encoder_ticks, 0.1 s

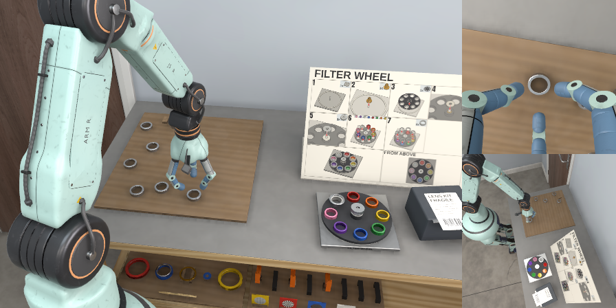R joints 24 18 123 5 32 -91, 349 -160 65, -1 0 -100, 45 89 0, 45, tips 0 -30 146, 27 15 146, -26 15 146. Torso joints 281. Base. Camera -483 -313 829, 78 5 -63, 5 -100 -2
2317,2253,3449,2110,2417,1009,45,0,-30,146,27,15,146,-26,15,146,281,0,0,2048

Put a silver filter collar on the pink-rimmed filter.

2317,2260,3449,2113,2411,1006,45,0,-29,146,27,16,146,-26,15,146,281,0,0,2048
